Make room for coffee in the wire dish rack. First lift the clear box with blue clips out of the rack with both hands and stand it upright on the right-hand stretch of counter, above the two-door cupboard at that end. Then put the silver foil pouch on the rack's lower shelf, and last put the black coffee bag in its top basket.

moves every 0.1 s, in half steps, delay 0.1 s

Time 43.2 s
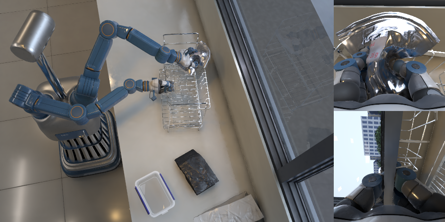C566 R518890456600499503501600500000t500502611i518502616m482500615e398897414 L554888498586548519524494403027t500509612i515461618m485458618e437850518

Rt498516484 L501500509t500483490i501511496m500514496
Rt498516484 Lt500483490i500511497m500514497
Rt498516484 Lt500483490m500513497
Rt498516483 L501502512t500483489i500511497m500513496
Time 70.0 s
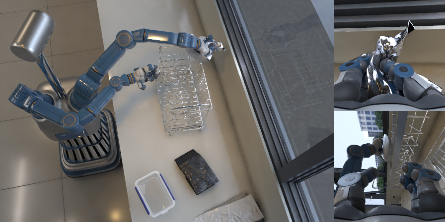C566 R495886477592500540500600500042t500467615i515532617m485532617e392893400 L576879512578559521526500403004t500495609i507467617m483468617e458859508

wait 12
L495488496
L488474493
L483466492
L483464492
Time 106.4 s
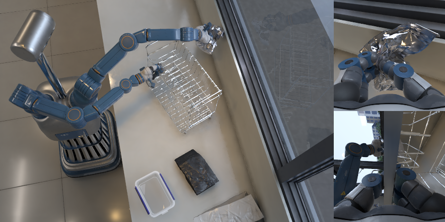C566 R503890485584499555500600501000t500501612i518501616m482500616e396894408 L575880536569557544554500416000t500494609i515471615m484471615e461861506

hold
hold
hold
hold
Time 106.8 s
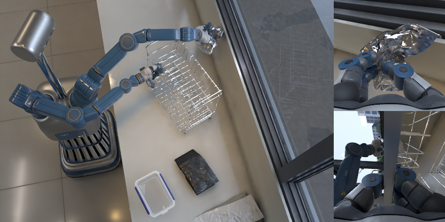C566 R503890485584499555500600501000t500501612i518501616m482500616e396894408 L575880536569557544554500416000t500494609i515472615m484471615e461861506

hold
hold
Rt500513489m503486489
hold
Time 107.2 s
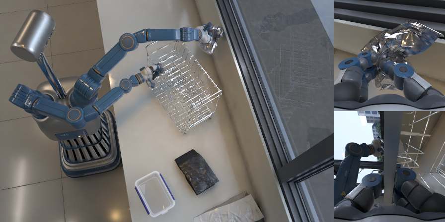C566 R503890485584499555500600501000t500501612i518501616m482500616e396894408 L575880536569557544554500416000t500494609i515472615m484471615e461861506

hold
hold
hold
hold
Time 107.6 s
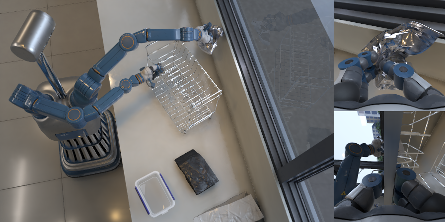C566 R503890485584499555500600501000t500501612i518501616m482500615e396894408 L575880536569557544554500416000t500494609i515471615m484471615e461861506

hold
hold
hold
hold
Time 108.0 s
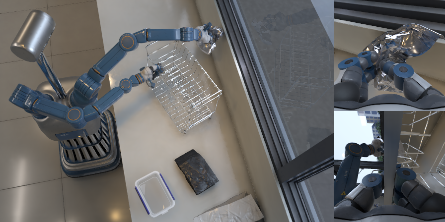C566 R503890485584500555500600501000t500501612i518501616m482500615e396894408 L575880536569557544554500416000t500494609i516472615m484471616e461861506

hold
hold
hold
hold
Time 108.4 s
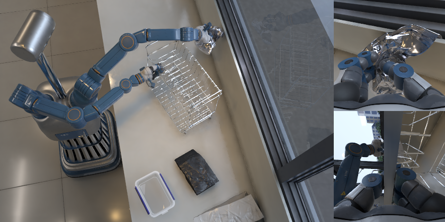C566 R503890485584500555500600501000t500501612i518500616m482500615e396894408 L575880536569557544554500416000t500494608i516471615m483470616e461861506

hold
hold
Rt500513488i493485488m504487490
hold
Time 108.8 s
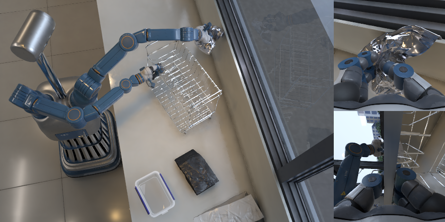C566 R503890485584500555500600501000t500501612i518500616m482500615e396894408 L575880536569557544554500416000t500493608i516471615m483470616e461861506

hold
hold
hold
hold
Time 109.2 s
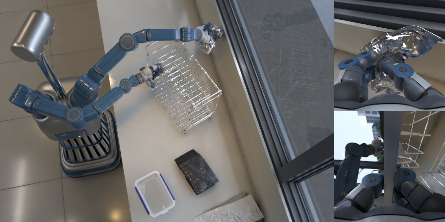C566 R503890485584499555500600501000t500501612i518501616m482500615e396894408 L575880536569557544554500416000t500493608i516471615m483470616e461861506

hold
hold
hold
hold
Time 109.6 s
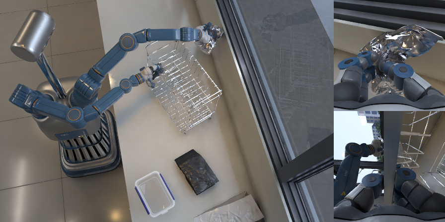C566 R503890485584499555500600501000t500501612i518501616m482500615e396894408 L575880536569557544554500416000t500493608i516471615m483470616e461861506

hold
hold
hold
hold
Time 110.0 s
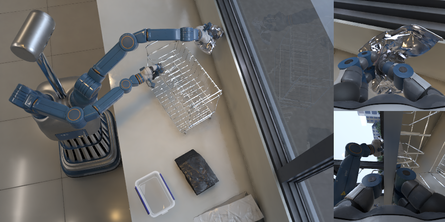C566 R503890485584499555500600501000t500501612i518501616m482500615e396894408 L575880536569557544554500416000t500492608i516472615m483471616e461861506

hold
hold
hold
hold
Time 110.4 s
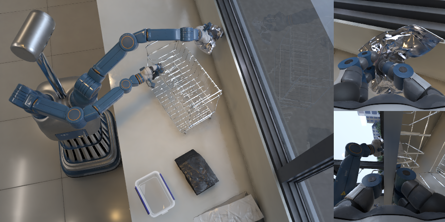C566 R503890485584499555500600501000t500501612i518501616m482500615e396894408 L575880536569557544554500416000t500492608i516472615m483471616e461861506

hold
hold
hold
hold
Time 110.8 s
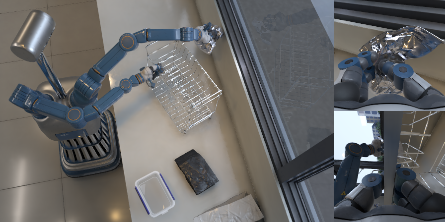C566 R503890485584499555500600501000t500501612i518501616m482500615e396894408 L575880536569557544554500416000t500492607i516472615m483471616e461861506

hold
hold
Re501486502
Re498476501
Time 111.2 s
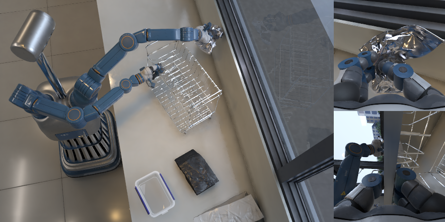C566 R503890485584499555500600501000t500501612i518501616m482500615e396894408 L575880536569557544554500416000t500492607i516471615m483471616e461861506

Re499474503
Re499478503
Re496476501
R504502499498502501500e497472507 L500496500
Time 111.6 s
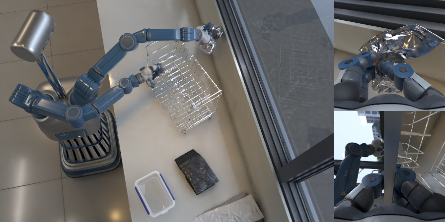C566 R503890485584499555500600501000t500501612i518500616m482500615e396890408 L575880536569557544554500416000t500492607i515471615m483471616e461861506

R523500506498508501500 L496476498502500496500
R544500511498516501500 L495454496504502492500t500495495
R555500513498518501500 L495438496506502491500
R554498512498520501500 L492428496507502488500
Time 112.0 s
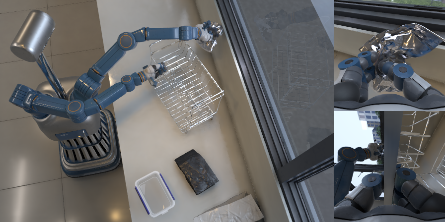C566 R509890487587500549500600500000t500501612i518500616m482500615e397887414 L574873536572553545553500415000t500492607i515471615m483471616e460859506

R551496511500520500500 L491424494508502487500
R544498508498516501500 L492432496508502490500e482472488
R528506502497510502500t500512489m503487490 L497448495506502491500
R513504498498506501500 L501464494504502495500
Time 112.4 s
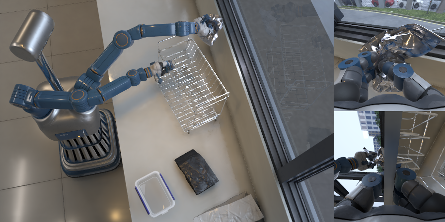C566 R518889489592499540500600500000t500501611i518501616m482499615e401886429 L572857535577544546552501414000t500492607i515471615m483471616e456853504

L498480497
L497492499501500497500
hold
L500500500500500500500
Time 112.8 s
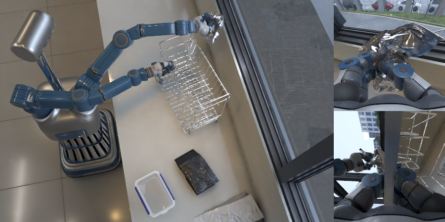C566 R519889489592499539501600501000t500501611i518501616m482500615e401888431 L572854534578542547551500414000t500492607i515471615m483471616e455851503

L499498498
hold
Rt500510491i494486489m502488491 L497496499
Rt500504497i498494497m501495497 L494476495502502496500
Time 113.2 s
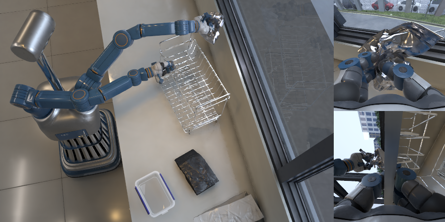C566 R519889489592499538501600501000t500501611i518501616m482500615e401888431 L572854534578542547551501414000t500492607i514471615m483471616e455851503

Rt500499500i500501500m500501500 L488450486503504493500
Rt500499500 L481432479504506492500
Rt500498500i499501501m500501501 L479428473504508492500t500497497i501506498m502507497
Rt500498500i499502501 L474442455502510496500t500500501i501502500m502503499
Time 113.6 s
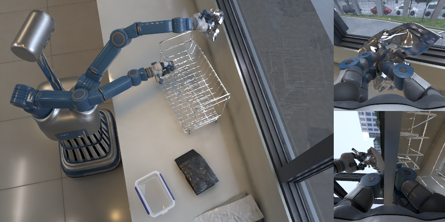C566 R519889489592499538501600500000t500499612i519502617m482501616e401887431 L569843531581537545548500412000t500492607i514471615m483471616e452847502

Rt500495500i499504502m501504502 L469462437499512503500t500503503i501499500m502500500
R498498501t500486502i497511501m502512501 L465478424499512506500t500501501i501500500m502501500
Rt500481503i497522497m503524498 L466490422498512508500t500498498i501503499m502504499e463466484
Rt500476504i496531493m504533494 L468496422497512509500t500495495i501505498m502506498e468470485
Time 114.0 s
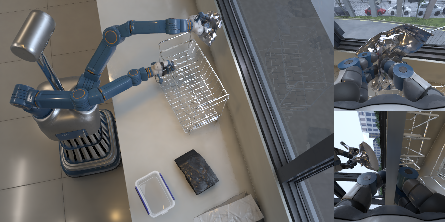C566 R519889489593499538501600500000t500493612i518505618m482504617e401887431 L562836517584539538540501408003t500496611i515470616m483469616e444840501

R498502501t500479503i498528500m503540494 L468496422495512511500t500493494i501506498m501508497
R477502491t500481502i499520502m502527499 L467496421495512511500t500493493i500507497m501509497
R448502480i499513503m500512503 L466496422496512508500t500492492i500509497m501509496
R426500459t500492500i499509502m499500504 L462496419496512508500i500508497m501509497
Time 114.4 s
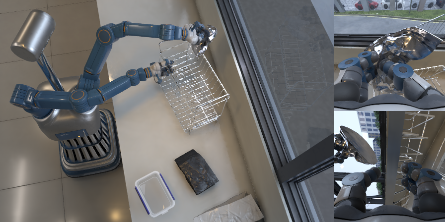C566 R515889488593500538500600500042t500470616i516532616m485538613e400885428 L556835499584546529532501405000t500493608i515472615m484471616e438834498

R420502441500502500500i500503501m499496504 L459498422497512509500
R429504425i500500501e455480400 L454498422498512508500
R441506414500504500500i500498500 L449500421498512508500
R447508405500506500500 L444502422498512508500t500494494
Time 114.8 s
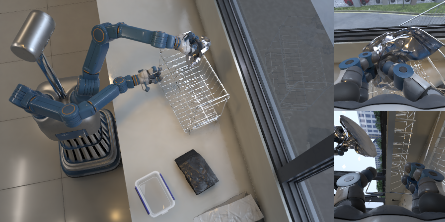C566 R498890471594500535500600500049t500464616i515536618m485536617e390880401 L544835479583552519522501402000t500493608i514472615m484471616e432831498

R451508403501506502500 L441502421498510508500
R451506403500504500500 L441502421498510508500
R451506403500504500500 L440504423498510508500
R452506405500506500500 L440504423497512509500
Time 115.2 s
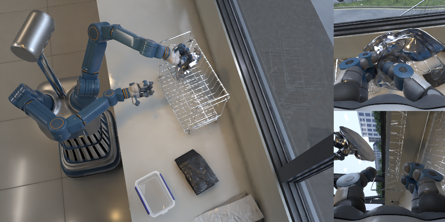C566 R488892452595500532500600500048t500464616i515535617m485535618e380880387 L533835464582556513515501401000t500493608i514472615m484471616e429830498

R450506406500506500500 L440504423498512508500
R449506404500506500500 L441512424498510508500
R451508403500506500500e424512445 L444524425498510508500
R452508405500504500500e420512451 L450544435499510503500
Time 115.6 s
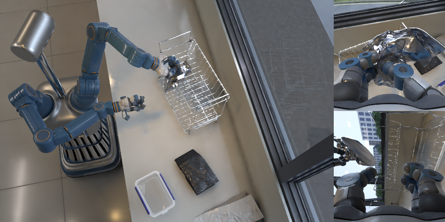C566 R477893431596500527500600500048t500464616i515535617m485535618e365882373 L520837447579561506507501400000t500493608i514472615m484471616e427830497

R450508406500504500500e419514456 L458568449500508500500t500496496i501506498m501508497
R450506406500506500500 L471588469499506498500t500494494i501508497m501509496
R452506405500506500500 L485600486499504496500
R452508405500506500500 L493606497500502493500
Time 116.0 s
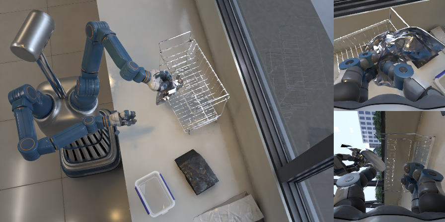C566 R466895410597500523500600500048t500464616i515535617m485535618e347885363 L512854437580560501501501400000t500493608i514472615m484471616e425830499

R450506406500506500500 L498608504499500491500
R452506412500504500500 L498606504499500491500e501500497
R457506420500504500500 L498606504500500493500e508496487
R471504440 L499608506500500493500e516490474
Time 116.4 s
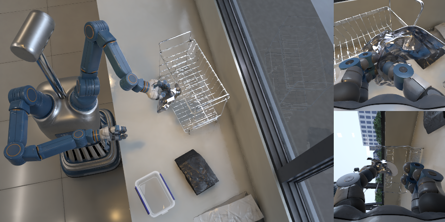C566 R455897389598500519500600500048t500464616i515535617m485535618e330891358 L511878437584555501501500400000t500493608i514472615m484472615e424830500

R482502464500502500500 L499608506500500493500e524488461
R491502484 L499604506499500491500e534486447
L499596506499500491500e543486432
L499574503500500493500e537488431
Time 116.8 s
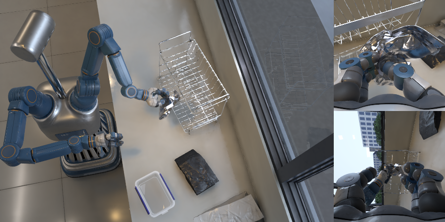C566 R452897382598500518500600500048t500464616i515535617m485535618e323893357 L511901438587550501501500400000t500493608i515473615m484472615e430827491

L498550501e526492443
L498524501t500494495i500506498m501508498
L498506501t500496496i500505498m501506498
Lt500498498i500503499m501505499
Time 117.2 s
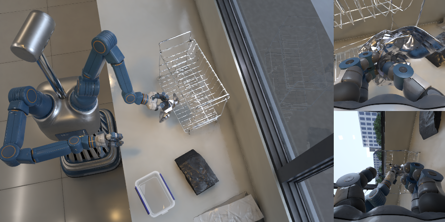C566 R452897382598500518500600500048t500464616i515535617m485535618e323893357 L511911439588547501501500400000t500493608i515473615m484471616e436825479

Lt500501501i501500500m501501500
Lt500502502i500498501m501500500
hold
hold
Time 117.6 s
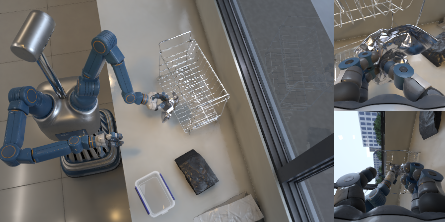C566 R452897382598500518500600500048t500464616i515535617m485535618e323893357 L511911439588548501501500400002t500496611i515471616m484471616e436825479

Lt500499499
hold
hold
hold
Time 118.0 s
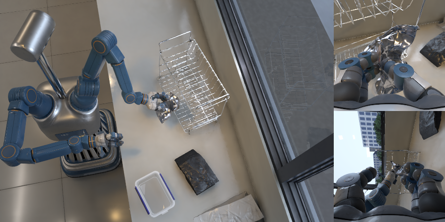C566 R452897383598500518500600500048t500464616i515535617m485535618e323893357 L511911439588548501501500400002t500496611i515471616m484470616e436825479

hold
hold
hold
hold
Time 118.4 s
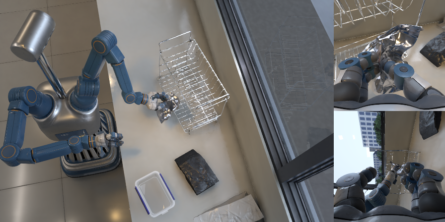C566 R452897383598500518500600500048t500464616i515535617m485535618e323893357 L511911439588548501501500400002t500496610i515471616m485470616e436825479

hold
hold
hold
hold
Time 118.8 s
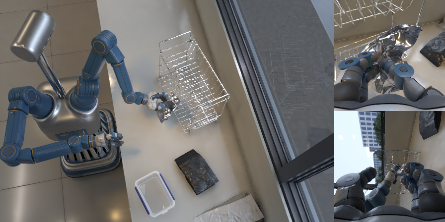C566 R452897383598500518500600500048t500464616i515535617m485535618e323893357 L511911439588548501501500400002t500496610i515471616m485470616e436825479

hold
hold
hold
hold
